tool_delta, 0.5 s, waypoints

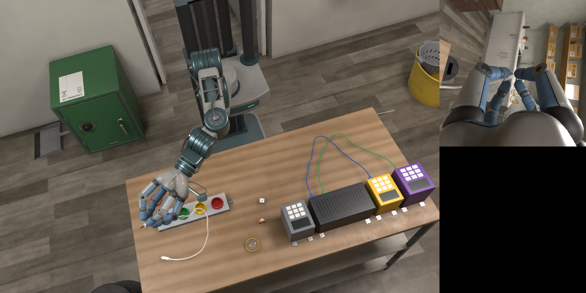R -314 984 387, -60 27 -75, -67 -68 29, 19, tips 0 -20 156, 17 0 155, 0 18 155, -19 0 156. Base. Camera 2186, -10 84 53, 99 12 0

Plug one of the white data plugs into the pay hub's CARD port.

R544536488504511498496t500503499i500500500m500499500r502499499 B500500500
